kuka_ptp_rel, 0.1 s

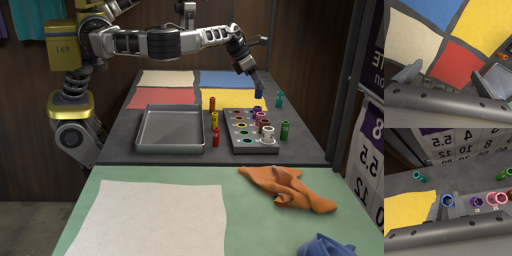R joints 102 59 -102 96 68 -67 55, 574 -343 120, 54 -13 -83, -23 -97 0, 25. L joints 117 14 -90 87 -64 97 -105, 403 7 243, 0 0 -100, 0 -100 0, 110. Torso joints 368. Base. Camera 15 -1429 507, 25 87 -42, 96 -27 1

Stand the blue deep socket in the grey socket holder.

R: PTP_REL {A1 -0.80, A2 0.78, A3 -0.27, A4 0.75, A5 -0.92, A6 0.44, A7 0.92}
R: GRIP(0.3)
L: PTP_REL {A1 -0.04, A2 0.00, A3 -0.02, A4 -0.06, A5 -0.02, A6 0.00, A7 -0.07}
